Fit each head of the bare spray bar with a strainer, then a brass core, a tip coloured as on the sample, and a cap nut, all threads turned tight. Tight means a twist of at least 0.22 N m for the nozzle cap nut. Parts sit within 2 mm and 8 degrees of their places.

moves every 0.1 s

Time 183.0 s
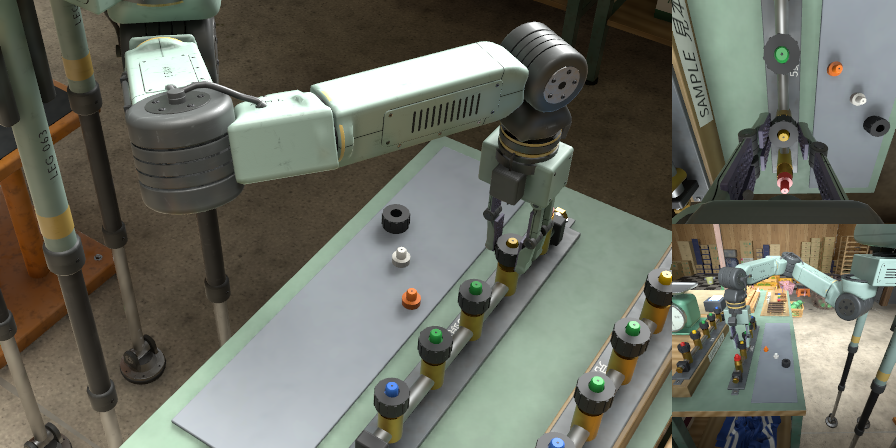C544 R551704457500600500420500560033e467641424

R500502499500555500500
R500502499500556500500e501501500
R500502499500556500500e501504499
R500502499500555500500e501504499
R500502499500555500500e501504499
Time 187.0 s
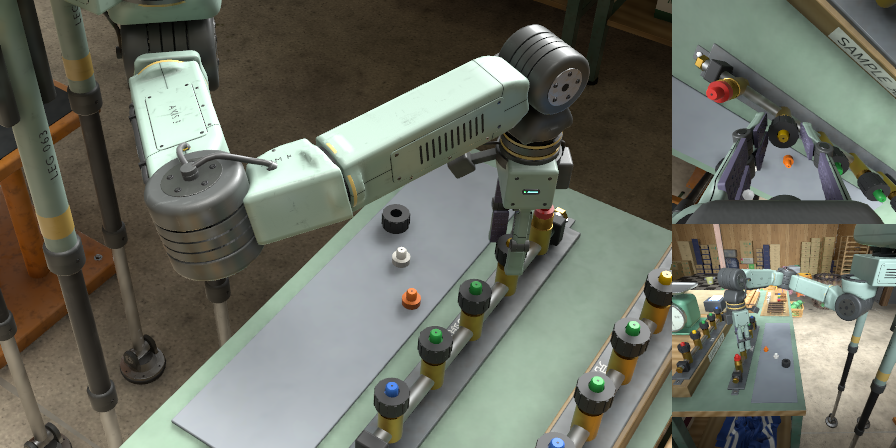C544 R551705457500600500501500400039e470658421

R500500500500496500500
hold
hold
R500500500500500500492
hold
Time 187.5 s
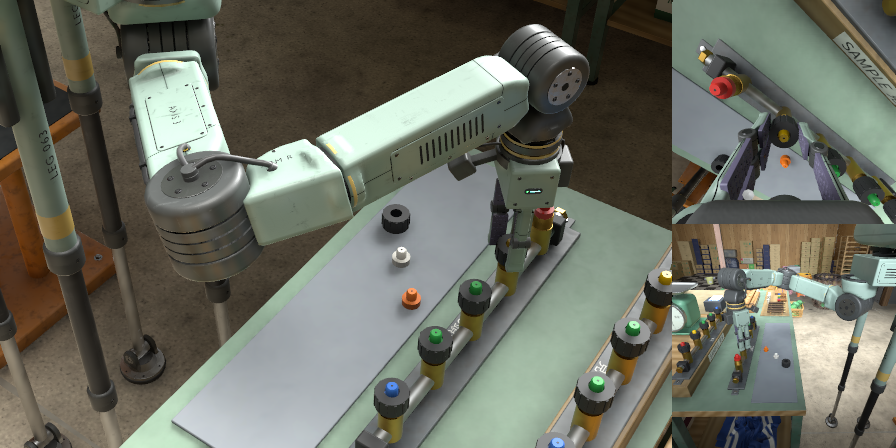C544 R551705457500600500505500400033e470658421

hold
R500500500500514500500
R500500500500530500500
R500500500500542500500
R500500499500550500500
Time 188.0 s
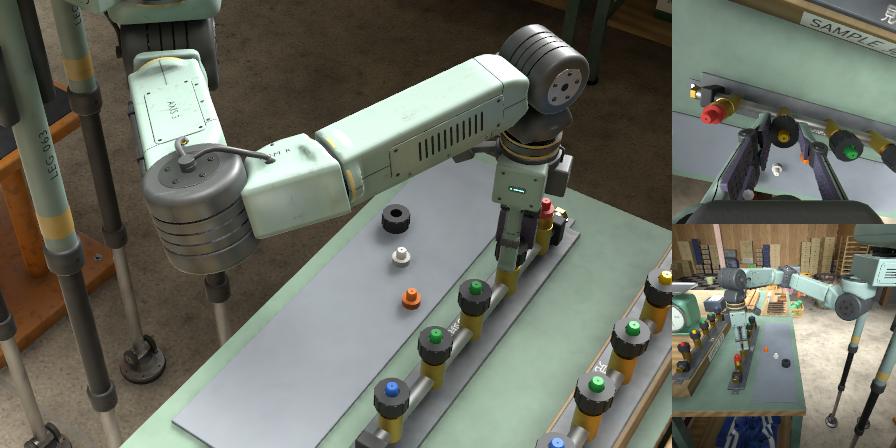C544 R551705457500600500466500406033e470656421

R500500499500553500500
R500500499500555500500
R500500500500554500500
R500500500500554500500
R500500499500555500500
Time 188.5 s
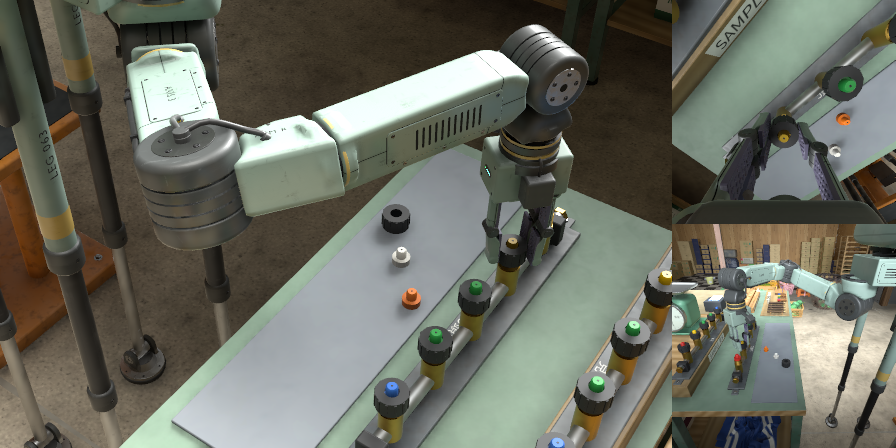C544 R551705457500600500400500491033e468650422

R500500499500556500500
R500500499500555500500e498482505
R500500500500555500500
R500500500500555501500
R500500499500554501500e501498501
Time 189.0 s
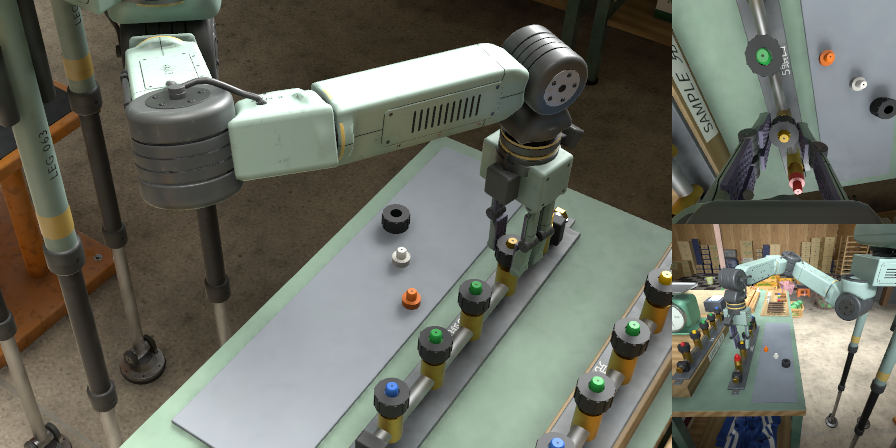C544 R551705457500600500442500581033e467641424

R500500499500554500500
R500500499500555500500e501501500
R500500500500554501500e501505498
R500500500500555501500e501500500
R500500500500555500500e501504499
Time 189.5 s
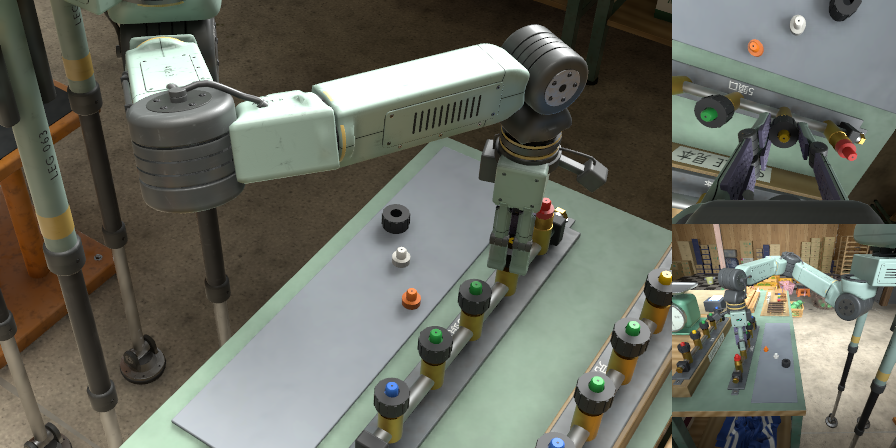C544 R551705457500600500541500591033e467641424

R500500499500554500500
R500500499500554500500e500500500
R500500500500556500500e500503499
R500500500500555500500
R500500500500554500500e500502499
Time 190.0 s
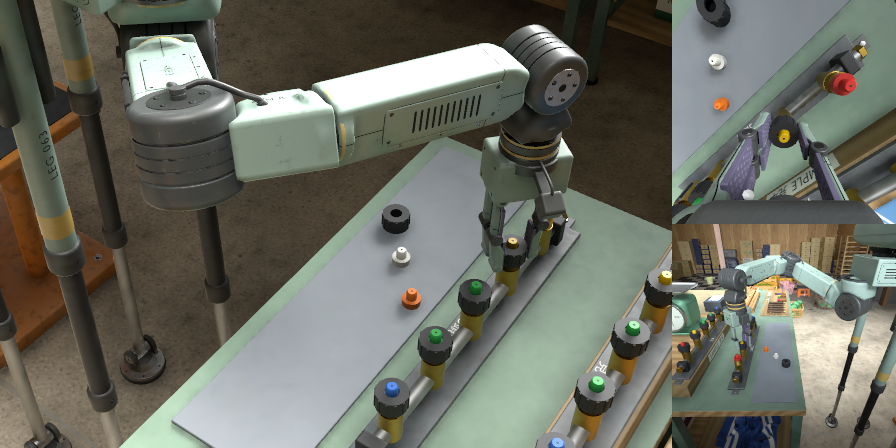C544 R551705457500600500599500512033e467641424

R500500500500547500500
R500500500500537500511e501498501
R500500500500508500500
R500500500500480500500
R500500500500461500500
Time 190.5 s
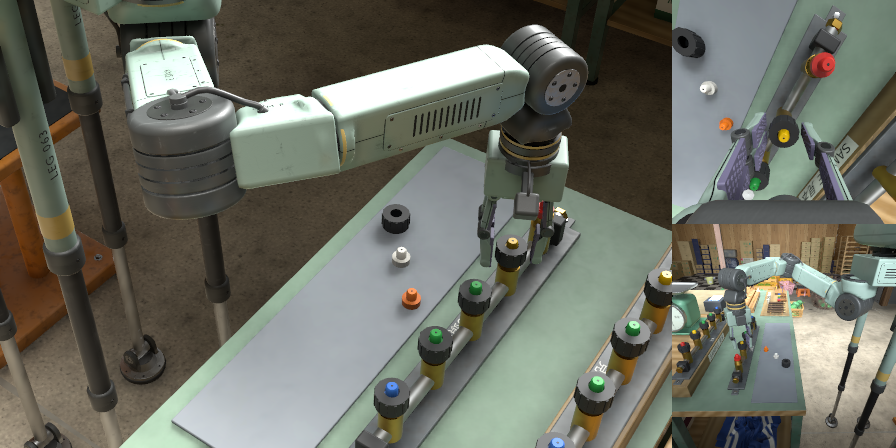C544 R551705457500600500600500494044e467643424

R500500500500450500500
R500500500500447500500
R500501500500447500500
R500500500500447500500
R500500500500447500500e503516497
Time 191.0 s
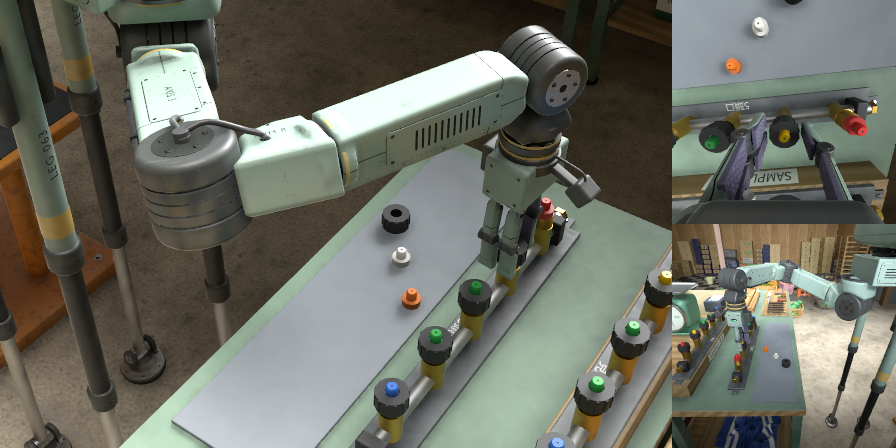C544 R551705457500600500558500581044e468650422

R500500500500446500500
R500501500500446500500
R500500500500446500500
R500500500500446500500
R500500500500446500500
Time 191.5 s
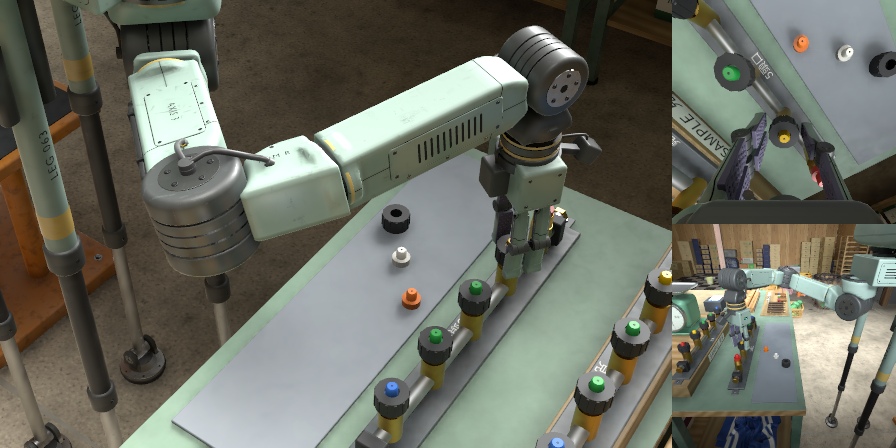C544 R551705457500600500460500592044e469657421

R500500500499446500500
R500500500500447500500e500494501
R500500500500445500500
R500500500500446500500
R500500500500446500500
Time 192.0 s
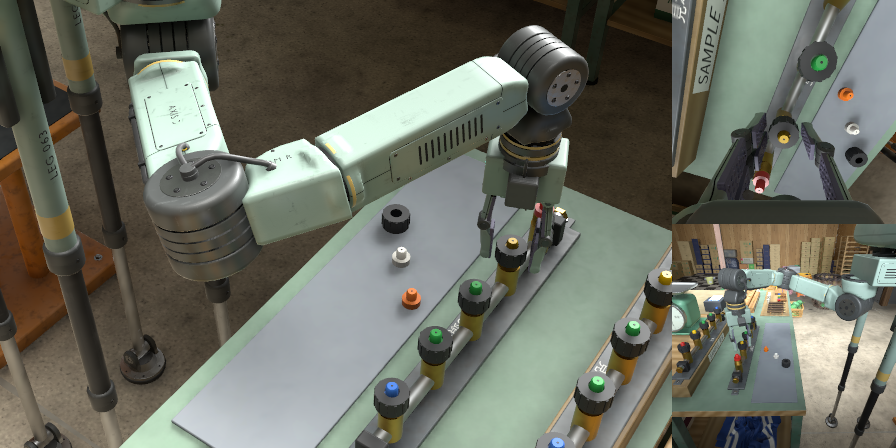C544 R551705457500600500403500523044e470658420

R500500500500447500500e498496500
R500500500500446500500e498490501
R500500500500446500500
R500500500500445500500
R500500500500446500500e501502500
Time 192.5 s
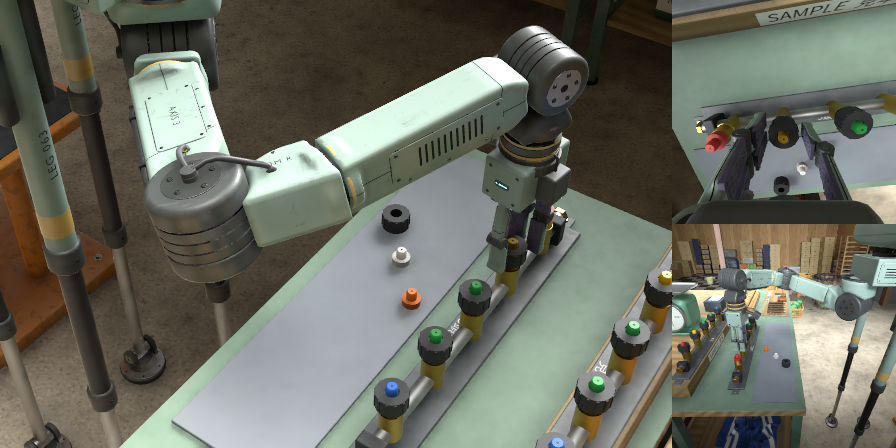C544 R551705457500600500438500422044e470659420

R500500500500448500500e499493501
R500500500500452500500
R500500500500460500484
R500500500500474500500
R500500500500488500500
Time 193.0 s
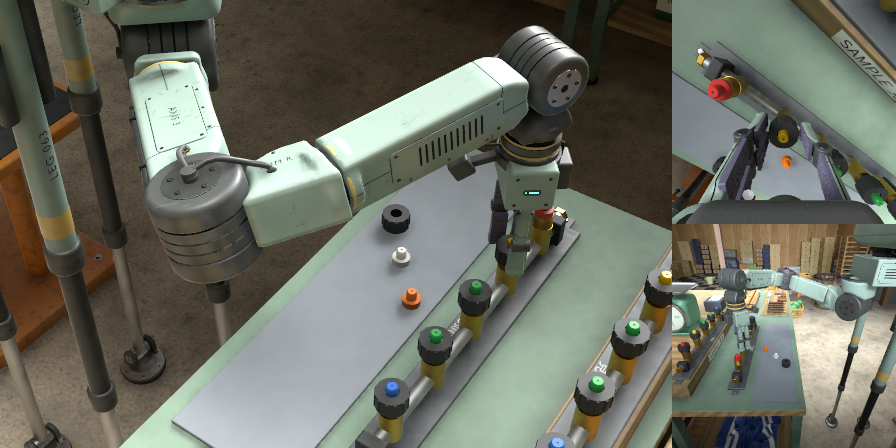C544 R551705457500600500504500400037e470659420

R500500500500496500500
hold
hold
R500500500500500500492
hold
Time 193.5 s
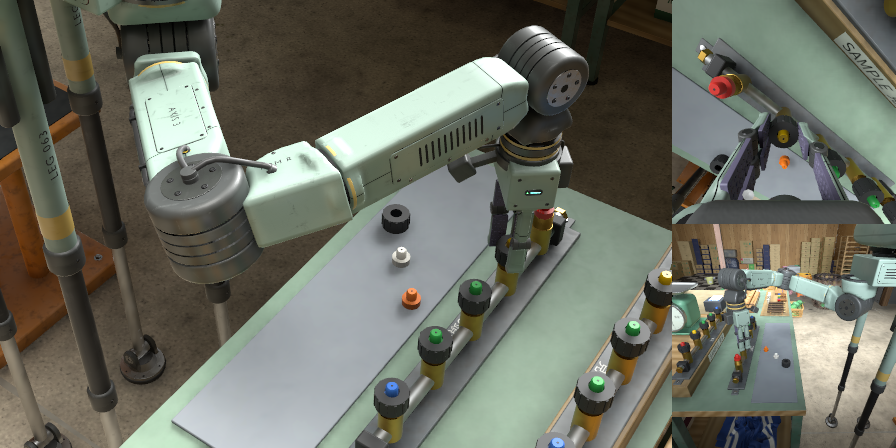C544 R551705457500600500506500400033e470659420

hold
R500500500500514500500
R500500500500530500504
R500500500500542500500
R500500500500549500500
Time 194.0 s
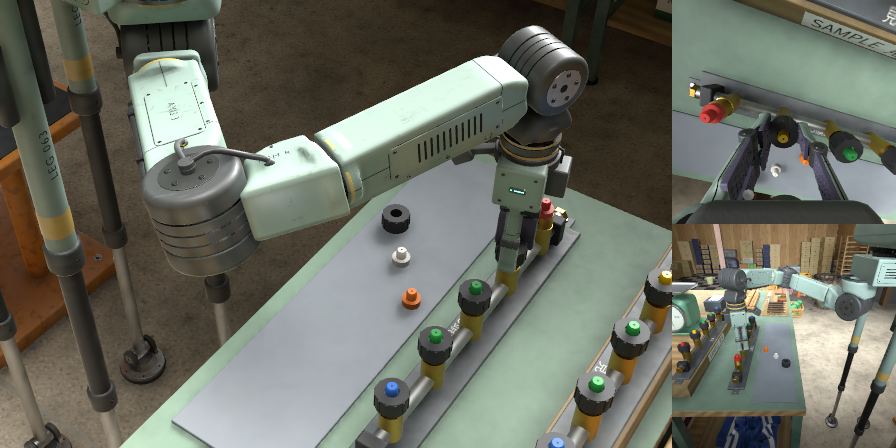C544 R551705457500600500458500409033e469657421

R500500500500553500500
R500500500500555500500
R500500500500554500500
R500500500500554500500
R500500500500555500500
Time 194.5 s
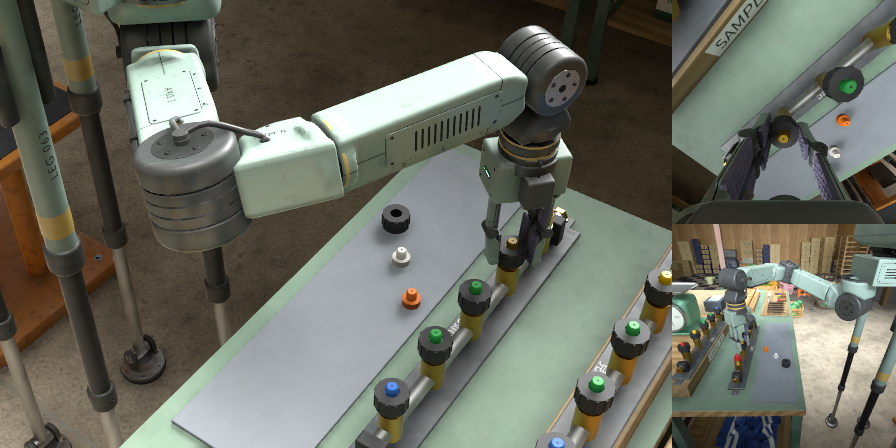C544 R551705457500600500401500490033e468650422

R500500500500556500500
R500500499500554500500
R500500499500554500500
R500500499500554500500
R500500499500555501500e500493502
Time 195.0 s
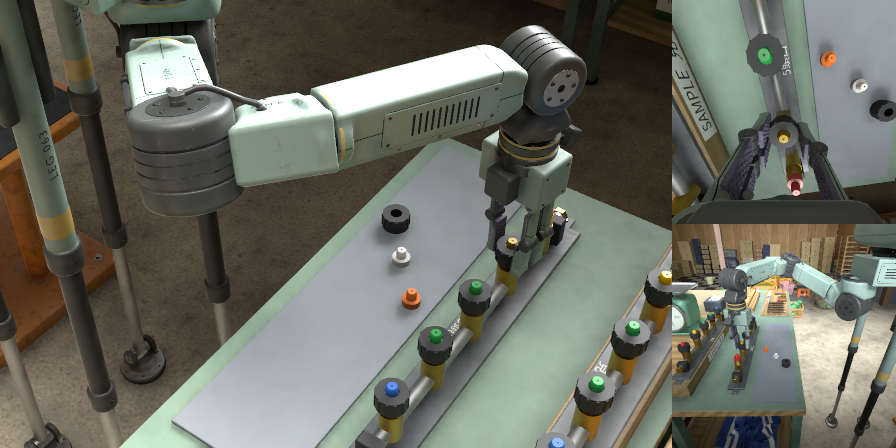C544 R551705457500600500441500580033e467642424

R500500499500555501500e501500500
R500500499500554500500
R500500499500554500500e500502499
R500500499500555500500e501503499
R500500499500555500500e500498501
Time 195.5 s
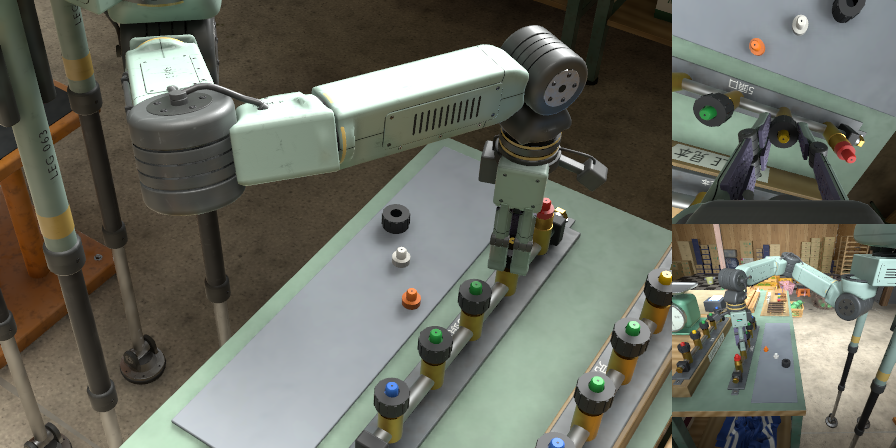C544 R551705457500600500539500592033e467642424

R500500499500555500500e500503499
R500500499500555500500
R499500499500555500500e500500500
R499500499500556500500e500503499
R499500499500554500500
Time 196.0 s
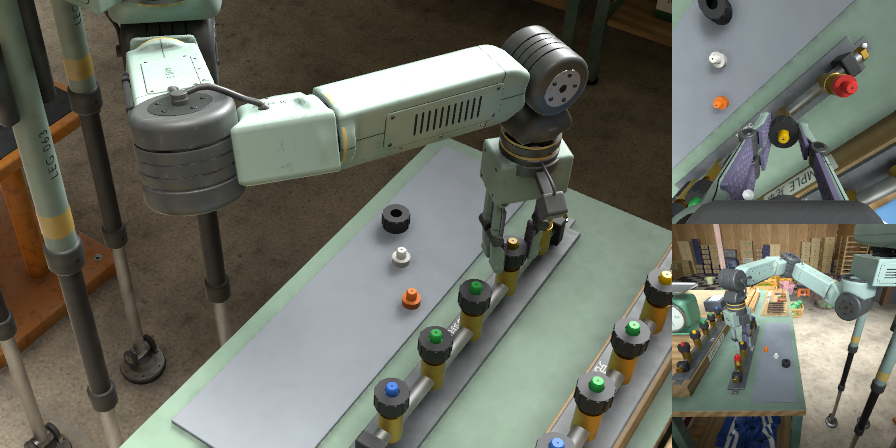C544 R551705457500600500599500514033e467642424

R499500500500548500500e500503499
R499500500500537500511
R499500500500509500500e500507498
R499500500500480500500
R500500500501460500500
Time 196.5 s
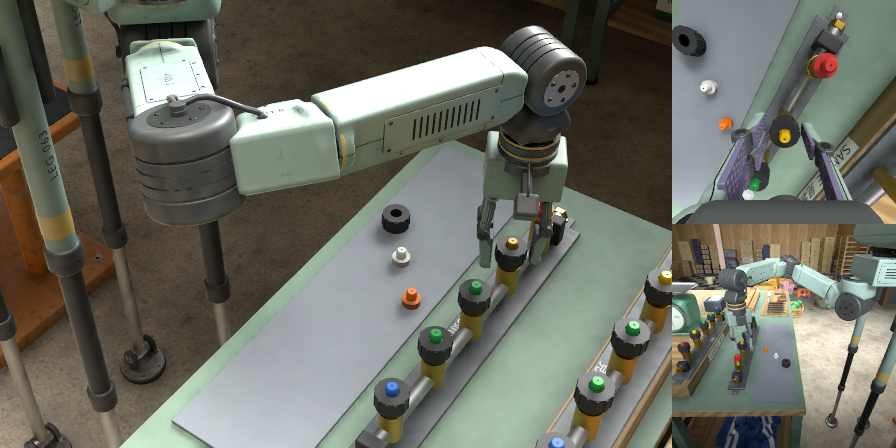C544 R551705457500600500600500495044e467644423

R501500500500450500500
R501500500500447500500
R500500500500447500500
R500501500500447500500
R500500500500446500500
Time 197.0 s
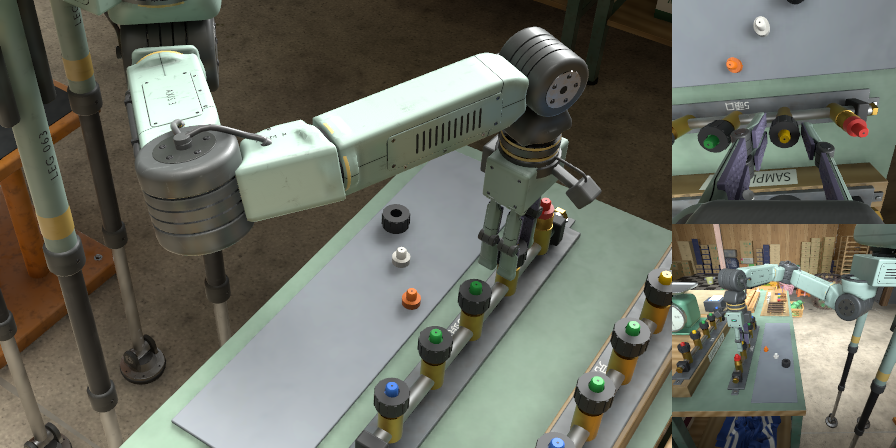C544 R551705457500600500557500582044e468651422

R500500500500446500500e502515497
R500500500500447500500
R500500500500446500500
R500500500500447500500
R500500500500446500500
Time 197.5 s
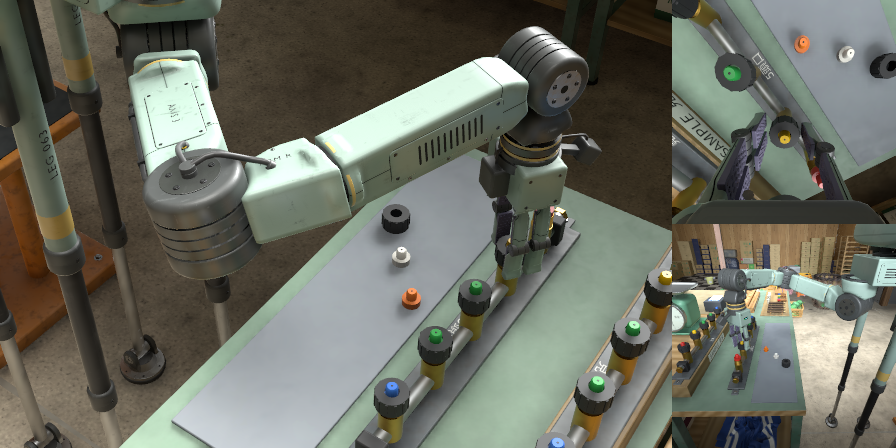C544 R551705457500600500460500591044e470658421

R500500500500446500500e500500500
R500500500500446500500e500494501
R500500500500446500500
R500500500500446500500
R500500500500446500500e500506499
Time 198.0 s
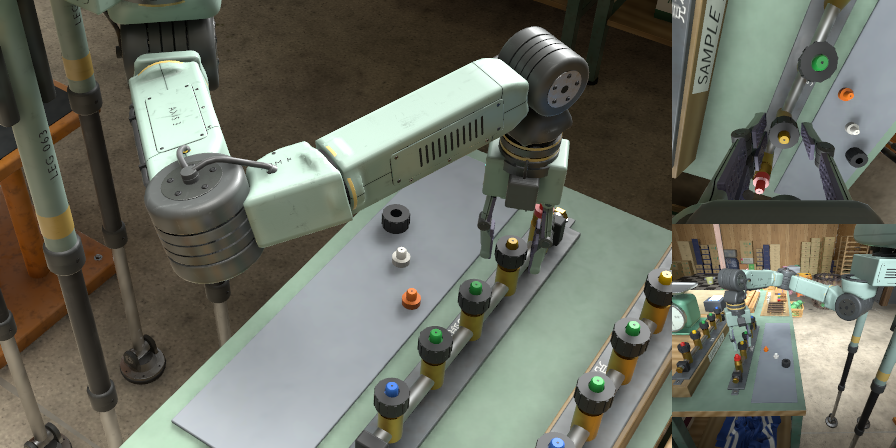C544 R551705457500600500401500512044e470659420

R500500500500447500500e499493501
R500500500500447500500
R500500500500446500500
R500501500500447500500
R500500500500446500500e499492501
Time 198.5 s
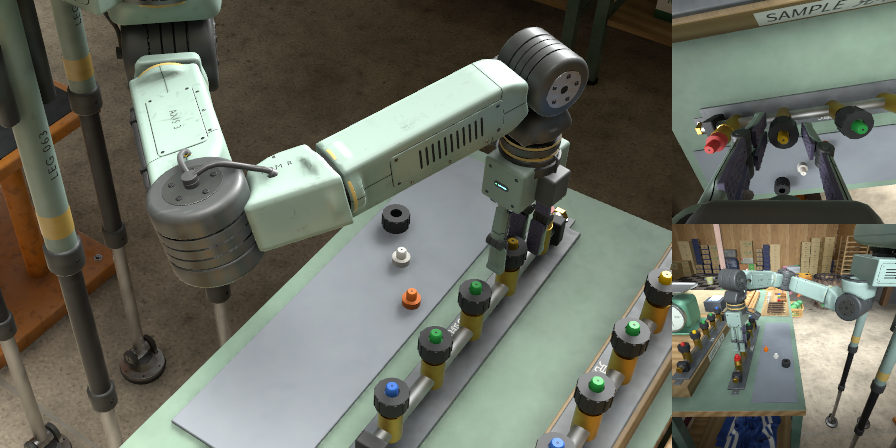C544 R551706457500600500437500422044e470660420

R500500500500447500500
R500499500500452500500
R500500500500460500484
R500500500500474500500
R500500500500489500500
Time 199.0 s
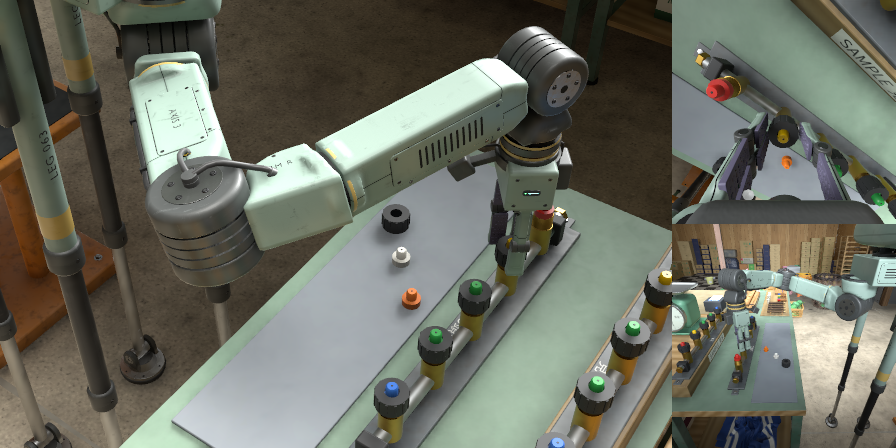C544 R551705457500600500503500400036e470660420

R500500500500496500500
hold
hold
R500500500500500500492
hold
hold
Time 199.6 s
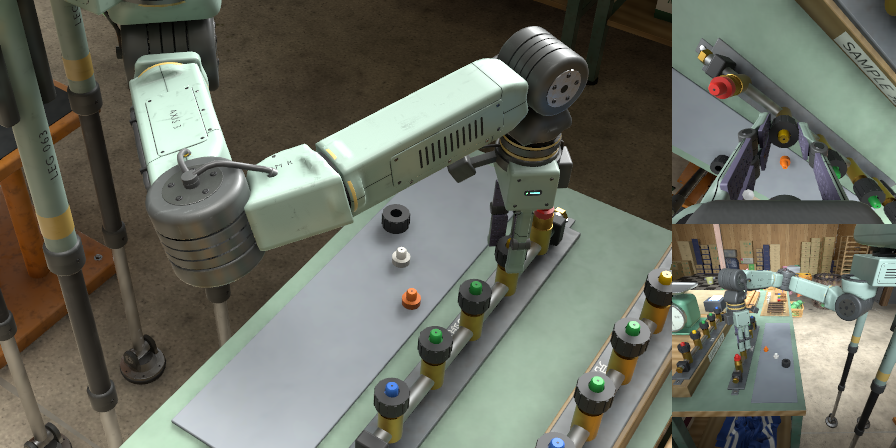C544 R551705457500600500506500400033e470660420

R500500500500514500500
R500500500500529500500
R500500499500541500500
R500501499500548500500
R500501500500553500500
